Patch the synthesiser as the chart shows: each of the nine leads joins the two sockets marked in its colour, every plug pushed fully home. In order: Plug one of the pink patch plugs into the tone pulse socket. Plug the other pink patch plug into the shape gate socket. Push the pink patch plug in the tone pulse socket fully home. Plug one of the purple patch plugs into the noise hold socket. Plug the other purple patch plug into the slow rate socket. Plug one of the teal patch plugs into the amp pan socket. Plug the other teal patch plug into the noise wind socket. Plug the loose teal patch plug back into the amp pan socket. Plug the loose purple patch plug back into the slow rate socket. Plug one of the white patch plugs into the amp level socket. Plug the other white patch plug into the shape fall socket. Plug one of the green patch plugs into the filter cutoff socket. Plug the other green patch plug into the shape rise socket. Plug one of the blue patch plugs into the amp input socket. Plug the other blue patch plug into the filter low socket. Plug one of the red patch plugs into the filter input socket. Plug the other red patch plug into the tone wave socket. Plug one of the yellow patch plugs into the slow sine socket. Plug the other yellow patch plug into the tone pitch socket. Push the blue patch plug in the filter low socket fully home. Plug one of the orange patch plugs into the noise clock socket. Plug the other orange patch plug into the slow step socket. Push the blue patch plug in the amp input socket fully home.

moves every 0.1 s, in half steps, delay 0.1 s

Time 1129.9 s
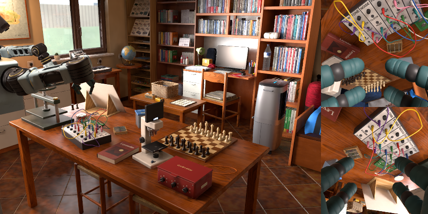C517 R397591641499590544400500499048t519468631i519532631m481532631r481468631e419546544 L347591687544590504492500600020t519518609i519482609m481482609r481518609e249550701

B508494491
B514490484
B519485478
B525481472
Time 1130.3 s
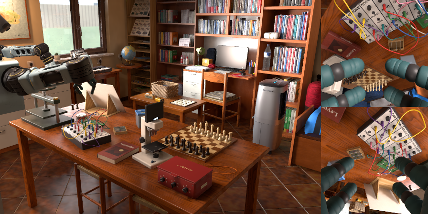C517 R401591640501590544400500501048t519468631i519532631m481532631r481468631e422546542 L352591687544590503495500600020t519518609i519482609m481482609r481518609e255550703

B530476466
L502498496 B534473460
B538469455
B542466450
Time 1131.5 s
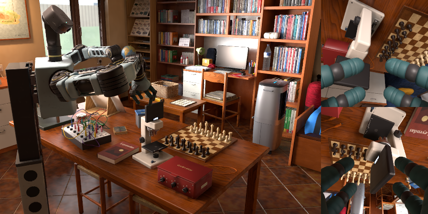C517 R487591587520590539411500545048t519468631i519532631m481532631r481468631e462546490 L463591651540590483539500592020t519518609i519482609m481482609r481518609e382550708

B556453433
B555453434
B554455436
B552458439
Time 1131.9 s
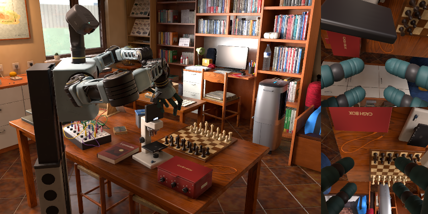C517 R515591553527590534421500561048t519468631i519532631m481532631r481468631e471546462 L504591620536590475556500583020t519518609i519482609m481482609r481518609e436550692

B549460442
B545462446
B542465450
B538469455
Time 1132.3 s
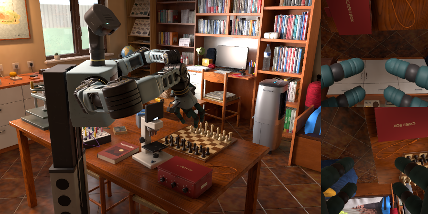C517 R533591518532590529433500574048t519468631i519532631m481532631r481468631e475546437 L535591586531590470570500572020t519518609i519482609m481482609r481518609e480550669

B534473460
B529477466
B525481472
B519486478
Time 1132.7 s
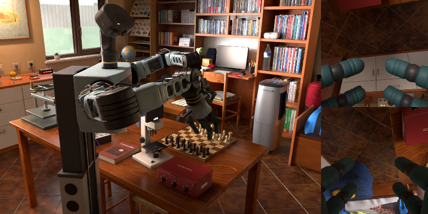C517 R542591492536590525442500582048t519468631i519532631m481532631r481468631e474546419 L552591559528590466578500563020t519518609i519482609m481482609r481518609e508550649

B514490484
B508494491
hold
hold
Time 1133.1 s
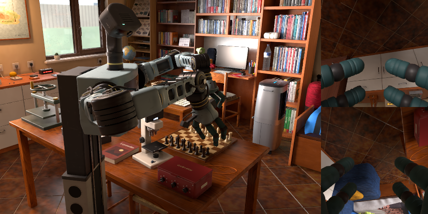C517 R545591482537590524447500585048t519468631i519532631m481532631r481468631e474546412 L558591548526590465581500559020t519518609i519482609m481482609r481518609e519550640

hold
hold
hold
hold
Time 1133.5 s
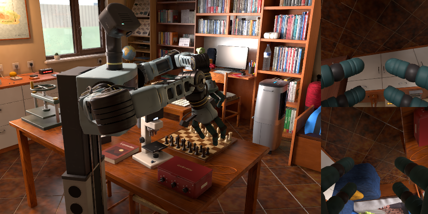C517 R545591483537590523447500585048t519468631i519532631m481532631r481468631e474546412 L558591549526590465581500559020t519518609i519482609m481482609r481518609e519550640

hold
hold
hold
hold
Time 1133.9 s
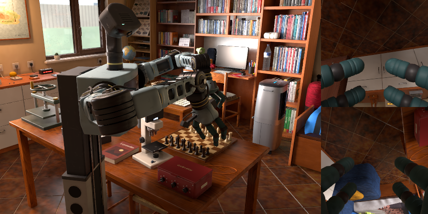C517 R545591482537590523447500585048t519468631i519532631m481532631r481468631e474546412 L558591549526590465581500559020t519518609i519482609m481482609r481518609e519550640

hold
L517518519506528500500
L536536538514556503500
L552550554518576503500
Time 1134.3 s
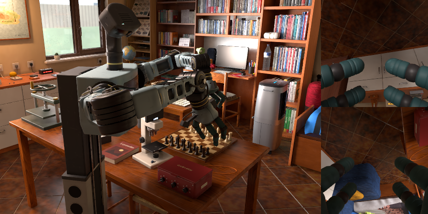C517 R545591482537590523447500585048t519468631i519532631m481532631r481468631e474546412 L559592549525590465583499556020t519518609i519482609m481482609r481518609e519551640

L558554560520584503500
L560556561520586501500
L558556558520586501500
L556554556522586501500
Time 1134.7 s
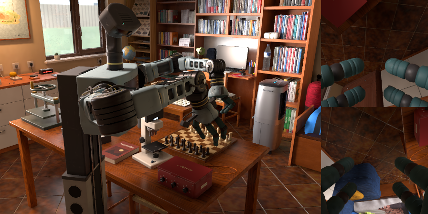C517 R545591482537590523447500585048t519468631i519532631m481532631r481468631e474546412 L568601559507594467599498513020t519518609i519482609m481482609r481518609e520555639

L556554556522586499500
L556554556520586493500e532506461
L556556556517586487500
L554556558517586485500
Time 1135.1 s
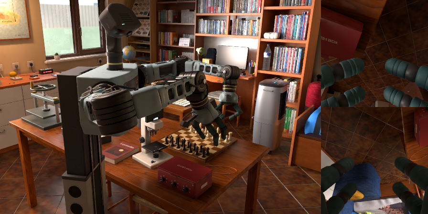C517 R545591482537590523447500585048t519468631i519532631m481532631r481468631e474546412 L578610568492597479593499463020t519518609i519482609m481482609r481518609e526557633

L554556558517586483500
L554554558517586483500
L554556556515584481500
L550564552513578483500
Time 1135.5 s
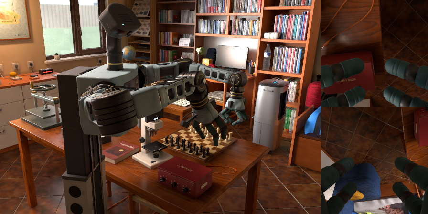C517 R545591482537590523447500585048t519468631i519532631m481532631r481468631e474546412 L587620578493599491564498423020t519518609i519482609m481482609r481518609e529559629

L542574544513566485500
L527594529508544488500
L513614515506524492500
L504628506
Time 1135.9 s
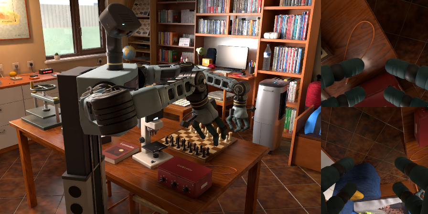C517 R545591482537590523447500585048t519468631i519532631m481532631r481468631e474546412 L595632586498600499529500404020t519518609i519482609m481482609r481518609e531564626

L500632500
L498614500
L496590500
L496554498
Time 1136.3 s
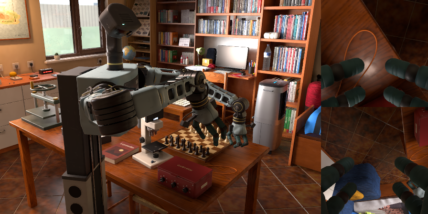C517 R545591482537590523447500585048t519468631i519532631m481532631r481468631e474546412 L596654587499600500525501403020t519518609i519482609m481482609r481518609e532573622

hold
L498506498
hold
hold
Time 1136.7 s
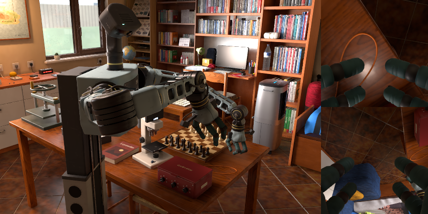C517 R545591482537590523447500585048t519468631i519532631m481532631r481468631e474546412 L595661587500600500525500403020t519518609i519482609m481482609r481518609e533576620

L486534495498504500500
L474570491498508500500
L466596491498510500500
L470598491500510498500
